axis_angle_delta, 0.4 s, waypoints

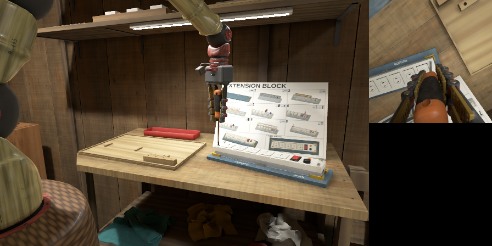R 700 -49 958, 1 0 -100, 25 97 0, 27. Base. Camera -48 -530 1130, 74 64 -21, 65 -76 -2

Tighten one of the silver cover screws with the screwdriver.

position: -0.2 -0.2 -0.3; rotation: 0.00 0.00 -1.00 54.5; gripper: 0.0
base: 0.0 0.0 0.0
